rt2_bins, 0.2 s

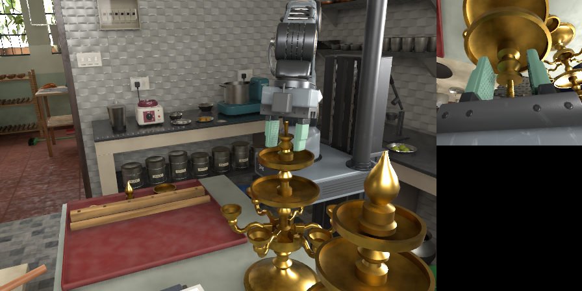R 381 410 329, 16 13 -98, -59 80 0, 46. Base. Camera 727 946 528, -34 -89 -31, -93 37 -3

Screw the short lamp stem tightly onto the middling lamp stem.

0 128 128 127 111 152 129 131 128 128 128
